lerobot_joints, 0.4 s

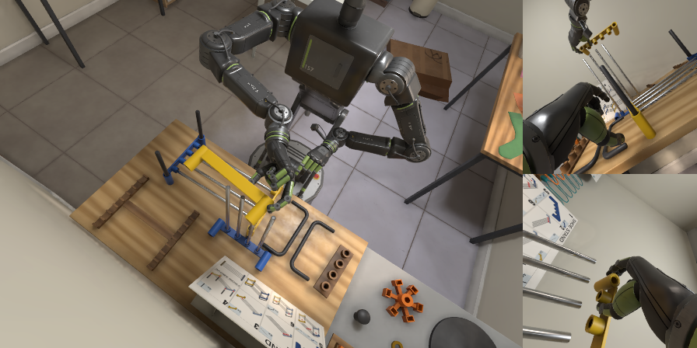R joints 96 12 -94 88 4 -47 16, 651 97 451, 98 -13 -14, 15 97 18, 57, tips 16 12 124, 24 83 125, 6 84 125, -9 40 60, -20 38 54. L joints -4 48 -66 128 -77 -62 98, 339 121 120, 75 -13 -64, -63 11 -77, 50, tips 15 -3 124, 15 -91 125, 7 -44 74, -10 -41 66, -21 -39 59. Torso joints 455. Base. Camera 884 176 1037, -43 -17 -89, -55 83 11
{"right_j1.pos": 96.0, "right_j2.pos": 11.6, "right_j3.pos": -93.7, "right_j4.pos": 87.8, "right_j5.pos": 3.8, "right_j6.pos": -46.9, "right_j7.pos": 16.0, "right_grip.pos": 59, "right_thumb_x.pos": 15.9, "right_thumb_y.pos": 11.8, "right_thumb_z.pos": 124.2, "right_index_x.pos": 23.7, "right_index_y.pos": 83.5, "right_index_z.pos": 125.3, "right_middle_x.pos": 5.9, "right_middle_y.pos": 84.2, "right_middle_z.pos": 125.1, "right_ring_x.pos": -9.5, "right_ring_y.pos": 39.9, "right_ring_z.pos": 59.6, "right_little_x.pos": -20.4, "right_little_y.pos": 38.2, "right_little_z.pos": 54.2, "left_j1.pos": -3.9, "left_j2.pos": 48.2, "left_j3.pos": -66.2, "left_j4.pos": 128.3, "left_j5.pos": -77.1, "left_j6.pos": -61.7, "left_j7.pos": 97.6, "left_grip.pos": 52, "left_thumb_x.pos": 14.9, "left_thumb_y.pos": -2.7, "left_thumb_z.pos": 124.4, "left_index_x.pos": 14.9, "left_index_y.pos": -91.1, "left_index_z.pos": 125.3, "left_middle_x.pos": 6.6, "left_middle_y.pos": -43.5, "left_middle_z.pos": 73.8, "left_ring_x.pos": -9.7, "left_ring_y.pos": -40.6, "left_ring_z.pos": 65.8, "left_little_x.pos": -21.4, "left_little_y.pos": -38.7, "left_little_z.pos": 59.5, "t1.pos": 455.0, "forward.pos": 0.0, "left.pos": 0.0, "turn_left.pos": 0.0}

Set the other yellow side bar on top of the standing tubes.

{"right_j1.pos": 93.7, "right_j2.pos": 2.4, "right_j3.pos": -96.8, "right_j4.pos": 76.4, "right_j5.pos": -5.5, "right_j6.pos": -37.9, "right_j7.pos": 15.3, "right_grip.pos": 44, "right_thumb_x.pos": 16.3, "right_thumb_y.pos": 37.8, "right_thumb_z.pos": 120.2, "right_index_x.pos": 22.8, "right_index_y.pos": 69.2, "right_index_z.pos": 123.3, "right_middle_x.pos": 6.0, "right_middle_y.pos": 70.0, "right_middle_z.pos": 122.3, "right_ring_x.pos": -9.6, "right_ring_y.pos": 40.2, "right_ring_z.pos": 59.2, "right_little_x.pos": -19.9, "right_little_y.pos": 38.0, "right_little_z.pos": 54.3, "left_j1.pos": -3.8, "left_j2.pos": 48.1, "left_j3.pos": -66.2, "left_j4.pos": 128.3, "left_j5.pos": -77.0, "left_j6.pos": -61.7, "left_j7.pos": 97.4, "left_grip.pos": 51, "left_thumb_x.pos": 15.7, "left_thumb_y.pos": -2.5, "left_thumb_z.pos": 124.4, "left_index_x.pos": 15.6, "left_index_y.pos": -91.2, "left_index_z.pos": 125.4, "left_middle_x.pos": 6.7, "left_middle_y.pos": -43.6, "left_middle_z.pos": 73.4, "left_ring_x.pos": -9.7, "left_ring_y.pos": -40.7, "left_ring_z.pos": 65.4, "left_little_x.pos": -20.6, "left_little_y.pos": -39.3, "left_little_z.pos": 59.7, "t1.pos": 454.8, "forward.pos": 0.0, "left.pos": 0.0, "turn_left.pos": 0.0}
